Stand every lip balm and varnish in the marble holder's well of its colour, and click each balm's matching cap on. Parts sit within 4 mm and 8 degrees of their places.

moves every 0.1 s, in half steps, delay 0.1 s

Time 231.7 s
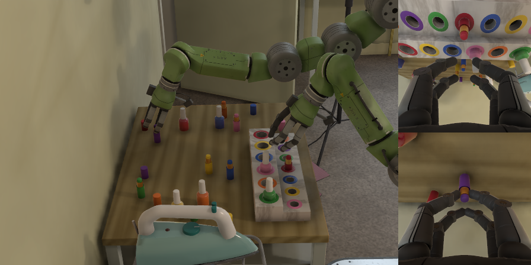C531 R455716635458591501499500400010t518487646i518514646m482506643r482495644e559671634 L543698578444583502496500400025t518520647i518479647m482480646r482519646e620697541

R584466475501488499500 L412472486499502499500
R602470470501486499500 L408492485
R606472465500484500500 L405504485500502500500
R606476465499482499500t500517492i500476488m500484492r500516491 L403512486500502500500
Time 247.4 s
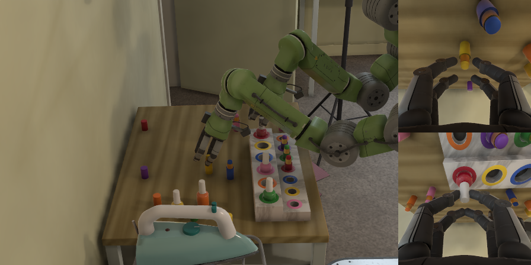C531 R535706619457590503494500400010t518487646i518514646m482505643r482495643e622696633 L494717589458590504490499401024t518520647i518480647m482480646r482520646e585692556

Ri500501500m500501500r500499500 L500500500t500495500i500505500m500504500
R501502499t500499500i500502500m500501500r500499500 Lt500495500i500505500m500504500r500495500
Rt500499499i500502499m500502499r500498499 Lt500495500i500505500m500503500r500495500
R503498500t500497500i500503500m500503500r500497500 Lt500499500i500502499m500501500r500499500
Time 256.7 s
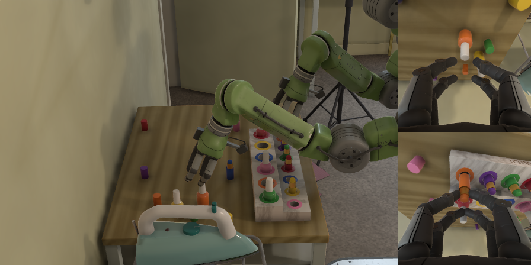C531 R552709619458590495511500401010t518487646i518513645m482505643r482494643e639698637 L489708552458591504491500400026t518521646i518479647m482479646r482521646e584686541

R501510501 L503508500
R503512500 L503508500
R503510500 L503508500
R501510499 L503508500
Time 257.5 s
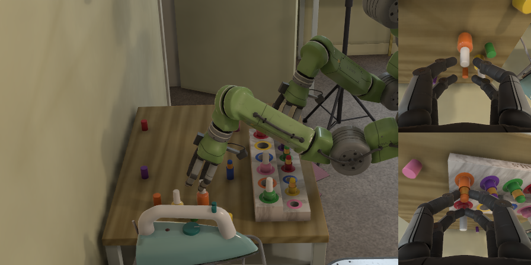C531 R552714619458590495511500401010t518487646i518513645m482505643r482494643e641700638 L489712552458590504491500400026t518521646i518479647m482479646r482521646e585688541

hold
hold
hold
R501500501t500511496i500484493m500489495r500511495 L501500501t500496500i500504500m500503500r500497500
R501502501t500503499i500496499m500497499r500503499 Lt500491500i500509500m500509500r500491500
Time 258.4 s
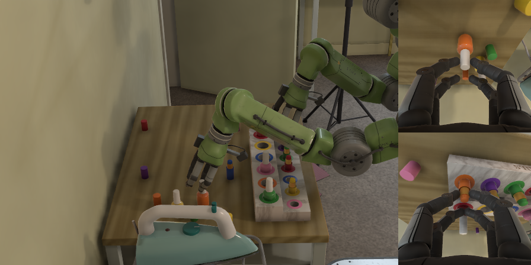C531 R552715619458590495511500401014t518485646i518515646m482507644r482492644e642700638 L489713552458591504491500400013t518515645i518486645m482488644r482512644e586688541

R500478500t500493500i500506500m500509501r500492501 Lm500519490r500481490
R497452503i500507500m500511502r500490502 Lt500481492
R489426512t500496500i500505500m500511502r500490502
R475414521500502500500i500502501m500508502r500493502 L504496498
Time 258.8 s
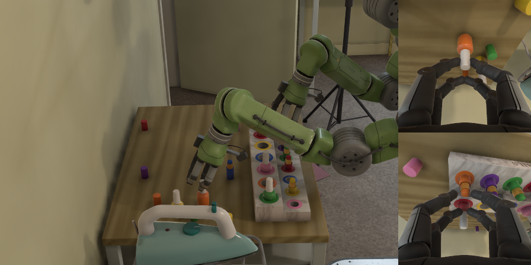C531 R551709620458590495511500401026t518479646i518521646m482515645r482485645e637697636 L489713553458590504491500400010t518514645i518487645m482495642r482505642e586688541

R453430535r500495501 L513484501
R431456550501504501500r500497501 L527468503500502500500
R420482559501504501500 L553454505
R417498562501504501500m500501500 L575446507500504500500
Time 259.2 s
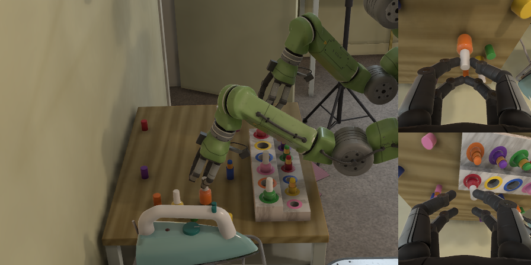C531 R540697628458591496509500400027t518478646i518522647m482521647r482479646e622690634 L493709553457590504491500400010t518513646i518487645m482495642r482505642e589688541

R417510565500504503500 L592446510
R417516565500504503500 L598452510499504499500
R417518562500504503500 L601462509499504499500
R418522561501504501500 L601472509499504499500
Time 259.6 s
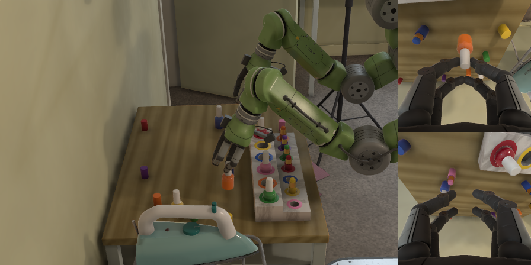C531 R522699641458591497507500400027t518478646i518522647m482522647r482479647e607690637 L512699555457590505488499401010t518513646i518487645m482495642r482505642e602688541

R423526556501504501500 L597488511500504497500
R432528549500504503500 L587502510500504497500
R454528534 L561514505
R475526518 L535520500
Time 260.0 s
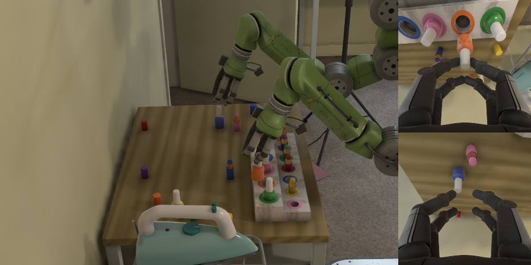C531 R507704653458591498505499400027t518478646i518522647m482522647r482479647e596690642 L530697557457590506485499401010t518513646i518487645m482495642r482505642e616690539

R490516505501502501500 L516516501
hold
hold
hold
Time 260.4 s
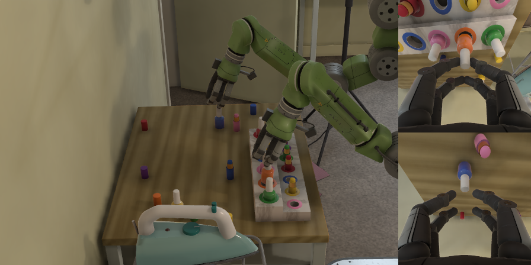C531 R504707654457590498504500400027t518478646i518522647m482522647r482479647e596691642 L533700557458590506485499401010t518513646i518487645m482495642r482505642e618691538

R503500500t500501500i500498500m500498500r500501500
R501504499t500503499i500494498m500495498r500505498 L503500497
R503508497t500501500i500499500m500499500r500501500 L504502496
R503508497500498500500t500503500i500495499m500495499r500505499 L503504497
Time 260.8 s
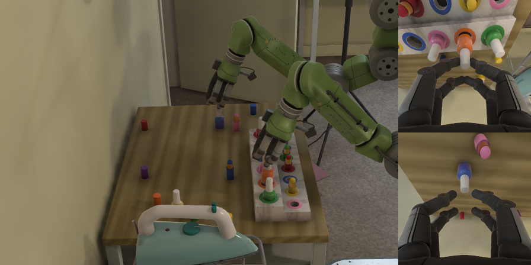C531 R505708654457590498504500400022t518480646i518518646m482519646r482481646e596691642 L533700557458590506485499401010t518513646i518487645m482495642r482505642e618691538

R501508499t500499501i500502501m500501501r500499501 L501508499
R503508500 L501510499
R503508500 L503510500
R503508500 L503510500
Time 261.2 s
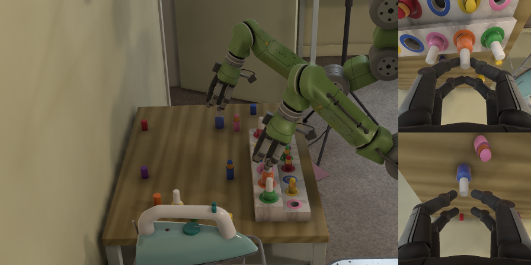C531 R505710654457590498505500400024t518480647i518520647m482519646r482481646e597692641 L533702557458590506485499401010t518513646i518487645m482495642r482505642e619692538

R501508499m500501500r500499500 L503510500
R501508499 L501512499
R501508499 L501510499501500501500
R501508501 L503510500
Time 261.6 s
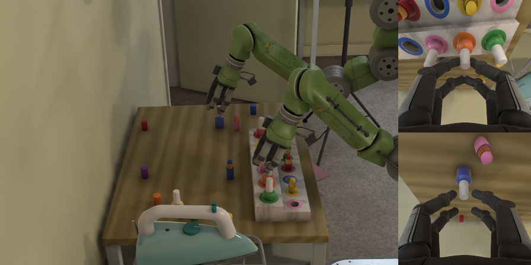C531 R505712654457590498505500400024t518480647i518520647m482520646r482480646e597693641 L533705557458590506485500401010t518513646i518487645m482495642r482505642e620693538

R503506500 L503508500
hold
hold
Rt500501500i500499500 Li500524488m500516492r500484492
R500500500t500505500i500495500m500495500r500505500 L501500499t500491496i500512495m500508496r500492496
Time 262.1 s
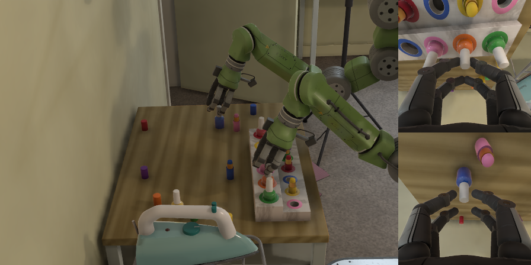C531 R505713654457590498505500400024t518480647i518520647m482520646r482480646e598693641 L533706557457590506485500401010t518513646i518487645m482495642r482505642e620694537

L501502499t500501500i500501500m500501500r500499500
R500500500t500505500i500495500 Li500499500m500499500r500501500
Rt500505500i500495500m500495500r500505500 Lt500502500i500499500m500499500r500501500
Rt500505500i500495500m500495500r500505500 Lt500502500i500498500m500498500r500502500
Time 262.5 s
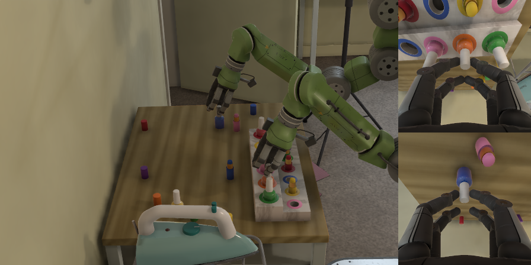C531 R504713654457590498505500400014t518485647i518515647m482515646r482485646e598693641 L533706557457590506485500401014t518515646i518485646m482493643r482507643e620694537

Rt500503499i500495498m500496499r500504499 L503498500t500503500i500497500m500497500r500503500
Rt500510495i500483493m500487494r500513494 L503486500t500506500i500493500m500490502r500509502
Rt500517491i500474486m500479488r500521488 L499470499i500493501m500489503r500511503
Ri500475487m500482490r500518490 L484454496i500495501m500489503r500511503
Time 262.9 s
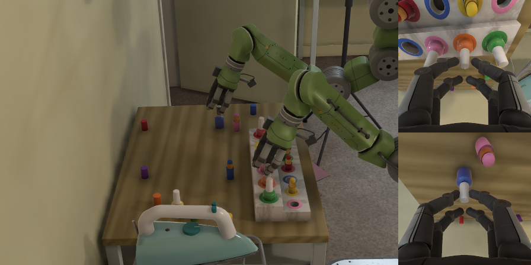C531 R504714654457590498505500400011t518487646i518514647m482506643r482494643e598693641 L533703557457590506485500401025t518521646i518480646m482485644r482514644e619693538

R503494497t500517492i500474487m500484492r500515492 L470448494500502500500m500493502
R507478490t500519491i500473486m500483491r500517491 L449464488r500504501
R512458476i500472485 L432490482t500501501m500498501
R523440453t500519490m500482490r500518490 L422506481500502500500r500502501
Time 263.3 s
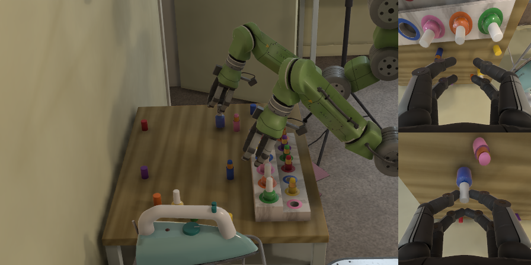C531 R505709652457590498505500400010t518487646i518513646m482505643r482495643e598692641 L523697554458591506484500401028t518522646i518478646m482479646r482521646e608688539

R534432428500498500500 L420510480m500499500
R541438412500496500500 L423510480m500499500
R544452404 L423510480
R546472398499496499500e529488467 L422510481501502501500
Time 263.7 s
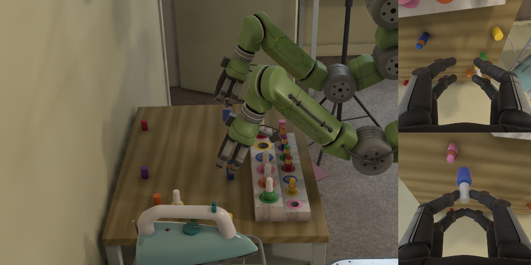C531 R513697635457590498506500400010t518487646i518514646m482505643r482495642e601689635 L506699551459591507483500401029t518523647i518478646m482478646r482522647e594687539

R549490395499496499500e533496468 L420510483
R550498394500496500500e534500472 L420510483500502503500
R549500395500496500500 L423512483499502501500
R549498395499496499500 L423510483
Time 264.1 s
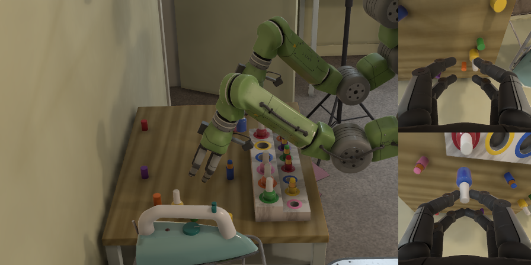C531 R523696613457590497509501400010t518487646i518514646m482505643r482495642e608689629 L489701547459591508482500402029t518523647i518478646m482478646r482522647e581683538

R549500395499496499500 L424512484500502503500
R546504401499496499500 L434516485
R542510411499496499500 L450520489
R532516437 L470520494
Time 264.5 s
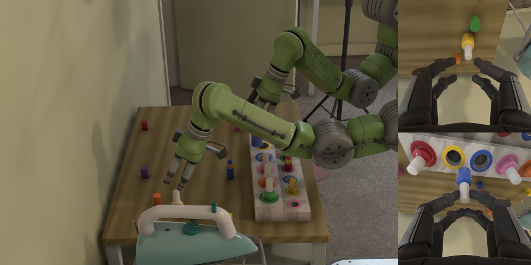C531 R532697592457590496511500401010t518487646i518514646m482505643r482495642e611689624 L475705544459591508481500402029t518523647i518478646m482478646r482522647e571679537

R520518464 L486518498
R508512486 L496512502
hold
hold
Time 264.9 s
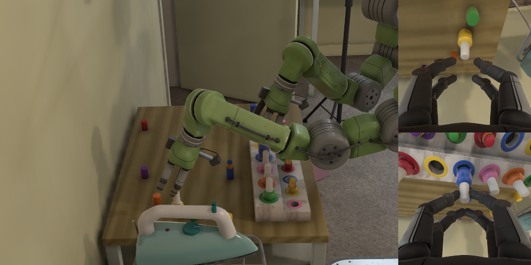C531 R534700587457590495511500401010t518487646i518514646m482505643r482495642e612691623 L472708543459591508481500402029t518523647i518478646m482478646r482522647e570679537

hold
L503498500
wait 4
R504500501 Lt500498499i500502499m500502499r500497499
R504502501 L504502501t500493498i500508498m500508498r500491498
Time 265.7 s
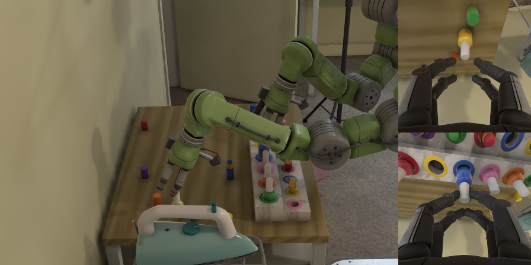C531 R534700587458590495511500401010t518487646i518514646m482505643r482495642e612691623 L473708543458591508481500402029t518522647i518478646m482478646r482522647e570680537

R504504501 L504506501t500498500i500502500m500502500r500498500
R501506501 L503508500t500494498i500508498m500508498r500492497
R501508501 L503508500t500502501i500498501m500498501r500503501
R501510501 L503508500
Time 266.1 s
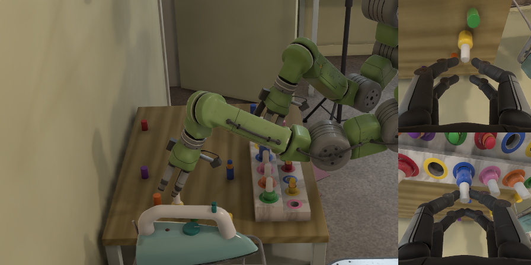C531 R534702587458590495511500401010t518487646i518514646m482505643r482495642e612692623 L473709543458591508481500402017t518517645i518484645m482484645r482516645e571680537

R503510500 L501508501
R503510500 L501506501
R503510500 L503506500
R501512501 L503508500
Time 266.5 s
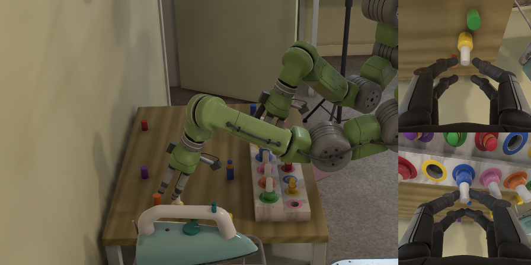C531 R534704587458590495511500401010t518487646i518514646m482505643r482495642e613693624 L473711543458591508481500402023t518520647i518481646m482480646r482520647e572681537

R501510501 L503508500
R501508501 L501506501
L501504501
hold
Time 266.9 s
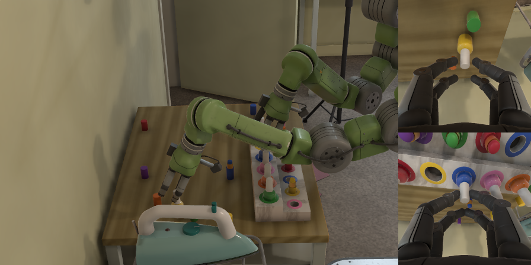C531 R534706587458590495511500401010t518487646i518514646m482505643r482495642e614694624 L473713543458591508481500402023t518520647i518481646m482480646r482520647e572682537

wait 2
R503502500t500512495i500480491m500488494r500512494 L503498500t500496500i500503500m500503500r500496500
Rt500503499i500495499m500497499r500503499 L503500500t500495500i500504500m500504500r500495500
Rt500499500i500501500m500501500r500499500 Lt500495500i500504500r500495500
Rt500499500i500502500m500501500r500499500 Lt500495500i500504500m500504500r500495500
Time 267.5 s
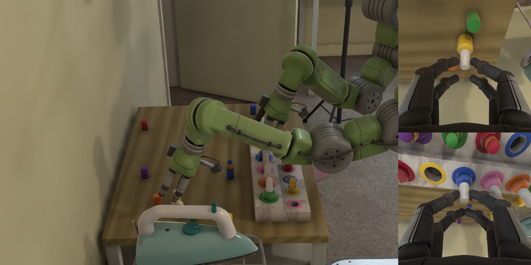C531 R534706587458590495511500401013t518485646i518514647m482506643r482493643e614694624 L473713543458591508481500402016t518516647i518484646m482484646r482516647e572682537

Rt500499500i500502500m500502500r500498500 Lt500495500i500504500m500504500r500495500
R501498501t500498500i500502500m500502500r500498500 Lt501500500i500499500m500504500
R501480501t500494500i500506500m500508501r500492501 Lt500496498i500505498m500503499r500496498
R502456504t500493500m500510502r500490502 Lt500489495i500516493m500513494r500486493
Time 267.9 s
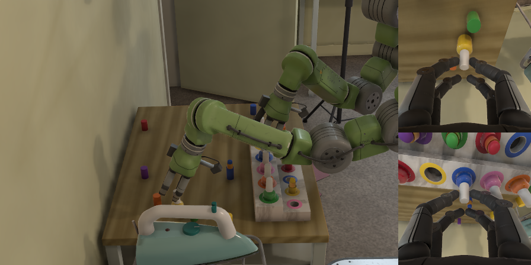C531 R534705587458591495511500401019t518482647i518517647m482509643r482490643e613694624 L473713543458591508481500402014t519514647i518484647m482488646r482511646e572682537

R503434517t500496500m500510503r500490503 Lt500482492i500525488m500521489r500478488
R505428535500504500500m500507502r500493502 L504496501t500480490i500529485m500523487r500477487
R508450565501510499500m500505501r500495501 L510482510t500480490m500520489
R509482590501512499500r500497501e527476533 L522468521i500528486m500519490r500481490e500498503
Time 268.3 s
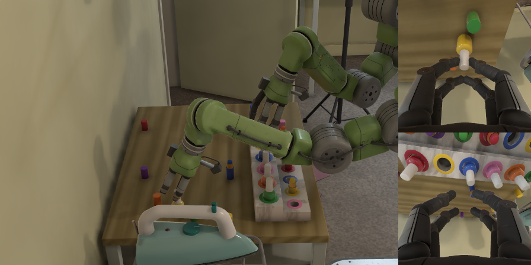C531 R535693594458591496508500400027t518478647i518522647m482520646r482480646e612686625 L474712544458591508481500402010t518512646i518486646m482494643r482504643e572682537

R509502604500514497500 L542460540r500482490
R510506606500514497500 L560458559500502500500
R510506603501514499500 L570460568
R509506602501514499500 L572462570500504500500t500481491i500527487m500518491r500483491
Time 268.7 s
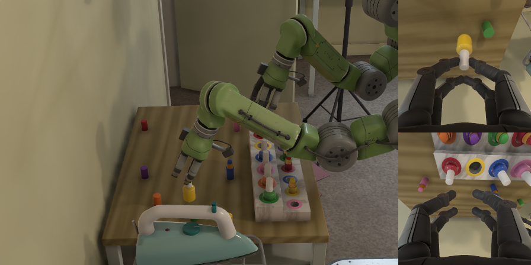C531 R537694616459591500499499400027t518478647i518522647m482521646r482478647e619686632 L484704554458590508480500402010t518512646i518486646m482494643r482504643e578684541

R509506602501516499500 L572466570
R510506603501516499500 L572466570
R509508602503514497500 L572466570500502497500t500482492i500526488m500517491
R509508602501514496500 L573468571
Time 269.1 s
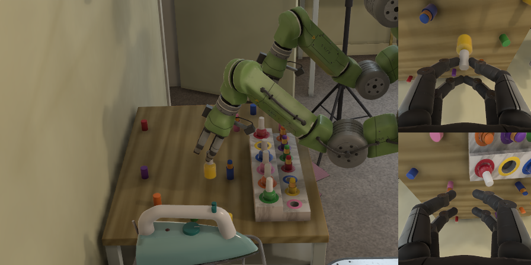C531 R538695638461592504489500401027t518478647i518522647m482521646r482478647e622687635 L499697569458590509478500402010t518512646i518485646m482494643r482504643e586685547

R509506602500514497500 L575470573499502499500t500483492i500525488m500516491r500484491
R509506602501514499500 L576476571500504500500t500484492i500524489m500515492r500485492
R510506603501514499500 L576486571t500485493i500523490m500514493r500486493
R512506601501514499500 L576496571m500513493r500487493
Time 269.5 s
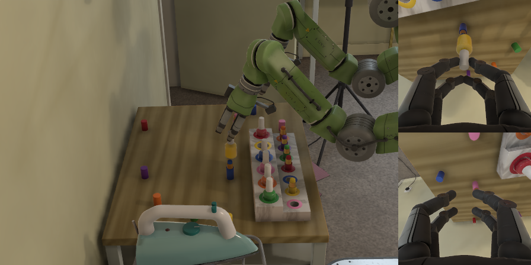C531 R540697659463593507479499402027t518478647i518522647m482521646r482478647e621687637 L514693584458590510477500403011t518512646i518485646m482494643r482504643e595684551

R510506600501514499500 L576504574500502497500i500522490
R509506599503516497500 L575512573m500513494r500488494
R509504593500514497500 L569520564500502500500t500486494
R508504585501512499500 L560524553500504500500
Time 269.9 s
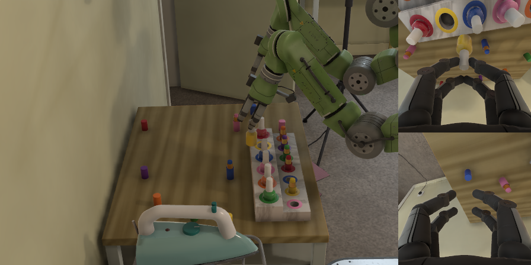C531 R542698680466593510469499405027t518478647i518522647m482521646r482478647e617686642 L529695599458590510476499403011t518512646i518485646m482493644r482504643e602686555

R506502563501510499500 L542526537i501521491m500512494
R504500539 L523522519r500489494
R503500517 L509514505i501520491
Lt500487494m500511495r500489495
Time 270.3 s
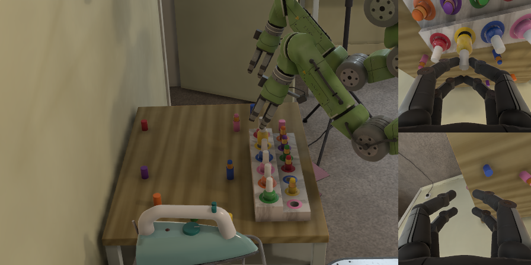C531 R543699691467594512465500406027t518478647i518522647m482521646r482478647e614685646 L535700604459591510474499403011t518512647i518485646m482493644r482504643e606689555

hold
hold
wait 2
R501496499
R501496496
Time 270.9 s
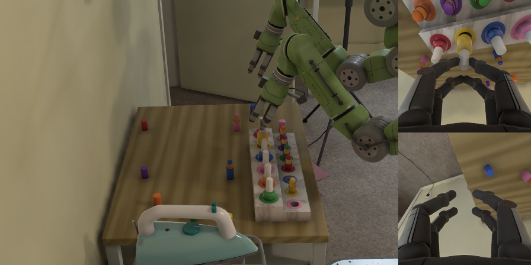C531 R543699690467594512465500406027t518478647i518522647m482521646r482478647e614685646 L535700604459591510474499403011t518512647i518485646m482493644r482504643e606689555

hold
hold
hold
L501500496i501519492r500490495
hold
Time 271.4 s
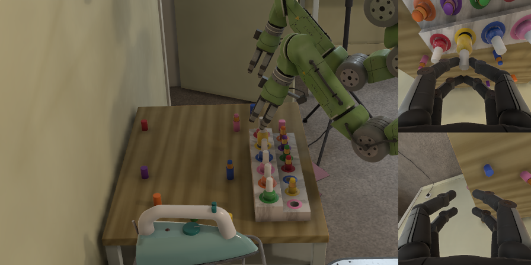C531 R543699690467594512465500406027t518478647i518522647m482521646r482478647e614685646 L535700604459591510474499403011t518512647i518485646m482493644r482504643e606689555

R501498499 L500504494
L501506496
L503510497
L503510497
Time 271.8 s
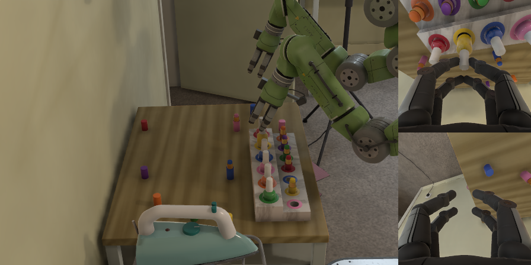C531 R543699690467594512465500406027t518478647i518522647m482521646r482478647e614685646 L535701604459591511474500403011t518512647i518485646m482493644r482504643e606690555

L503512497
L501510499
L501510499
L501510499
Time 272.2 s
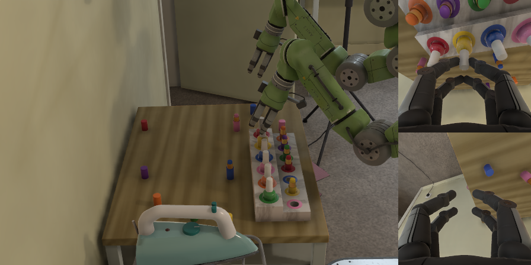C531 R543699690467594512465500406027t518478647i518522647m482521646r482478647e614685646 L535704604459591510474499403011t518512647i518485646m482493644r482504643e606692554

L503510497
L503510497
Li501519492
Li501519492
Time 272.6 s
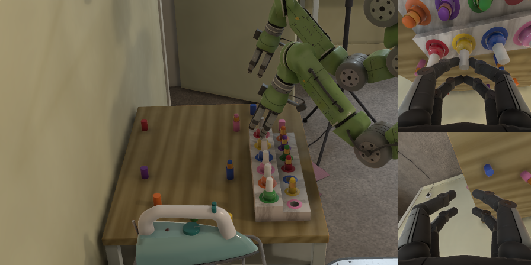C531 R543699690467594512465500406027t518478647i518522647m482521646r482478647e614685646 L535706603459591510474499403011t518512647i518485646m482493644r482504643e607693554

Li501520492
Li501520492
L501500499t500491496i501514494m500508496r500493496
Lt500497499i500504499m500502499r500498499
L501502499503500500500t500501500i500499500m500499500r500501500
Lt500501500i500499500m500499500r500501500
Lt500502500i500498500m500498500r500502500
Lt500502500i500498500m500498500r500502500
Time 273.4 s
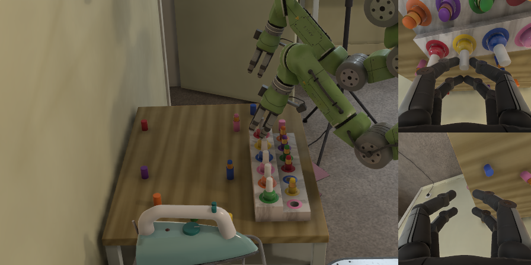C531 R543699690467594512465500406027t518478647i518522647m482521646r482478647e614685646 L535706603459591512474501403015t518514647i518484646m482491644r482506644e607693553

L501496499t500506500i500494500m500493501r500509501
L501474499m500492502r500511502
L499454504i500497500m500492502r500510502
L491444527500498500500i500501500m500494501r500507502
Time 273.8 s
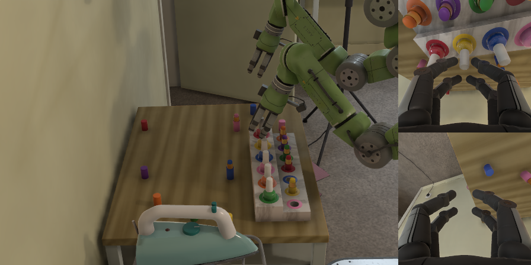C531 R543699690467594512465500406027t518478647i518522647m482521646r482478647e614685646 L535703604459590512474501403025t518520647i518479646m482485645r482515645e606691555

L482450552i500501500m500496501
L473472576500498500500i500501500
L466496589500496500500
Re504492496 L466516594r500501500
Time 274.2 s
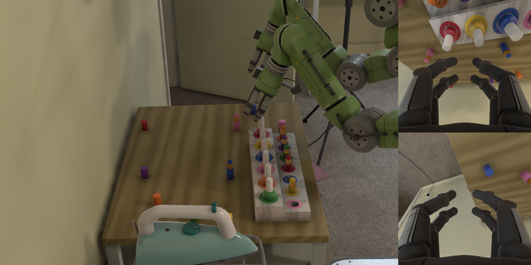C531 R543699690467594512465500406027t518478647i518522647m482521646r482478647e614685646 L530695616459591510476500403025t518520647i518479646m482480647r482519647e597684567

L468528590501498501500
L470536587503498503500
L470540584503498503500
L473542576501498501500
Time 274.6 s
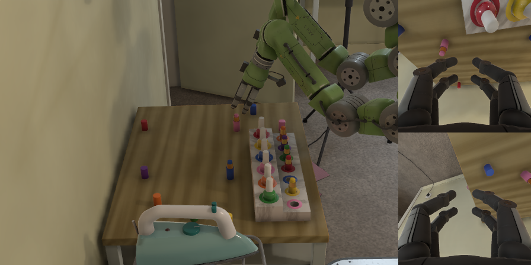C531 R543699690467594512465500406027t518478647i518522647m482521646r482478647e615684645 L523702635459591509478499402025t518520647i518480646m482480647r482520647e591681579

L478542564501498501500
L486538541
L494530521504500501500
hold
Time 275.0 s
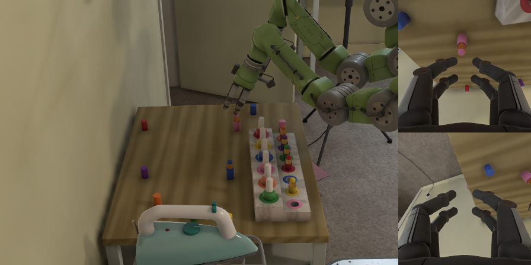C531 R543699690467594512465500406027t518478647i518522647m482521646r482478647e615684645 L518710647459591508480499402025t518520647i518480646m482480647r482520647e589679584

L501504499
hold
hold
L503508500
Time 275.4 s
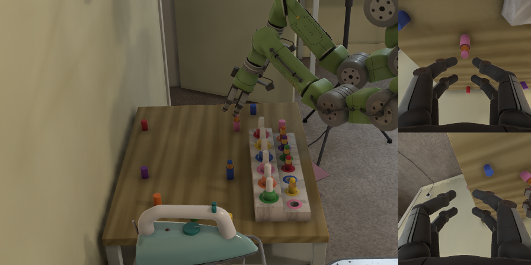C531 R543699690467594512465500406027t518478647i518522647m482521646r482478647e615684645 L518711647459591509480500402025t518520647i518480646m482480647r482520647e589680584

L504514498499500501500
L504518498
L503518497
L503520497
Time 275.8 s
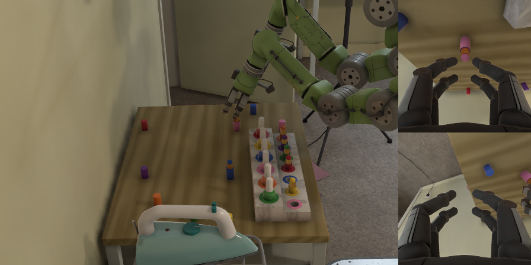C531 R543699690467594512465500406027t518478647i518522647m482521646r482478647e615684645 L518714648458590508480500402025t518520647i518480646m482480647r482520647e589681584

L501518499
L501510499
hold
L503500497
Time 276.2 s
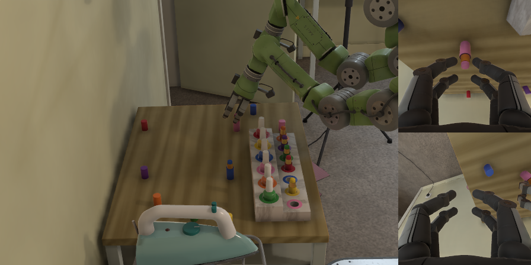C531 R543699690467594512465500406027t518478647i518522647m482521646r482478647e615684645 L518717648458590508480500402025t518520647i518480646m482480647r482520647e590682583

hold
hold
hold
Lt500494500i500505500m500505500r500495500
L500500497
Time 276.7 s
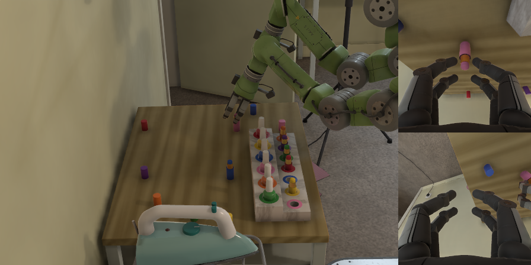C531 R543699690467594512465500406027t518478647i518522647m482521646r482478647e615684645 L518718648458590508480500402023t518519647i518480646m482481647r482520647e590682583

Lt500494500m500505500r500495500
Lt500495500i500505500m500505500r500495500
Li500505500m500505500r500495500
Lt500494497i500509497m500508497r500492497
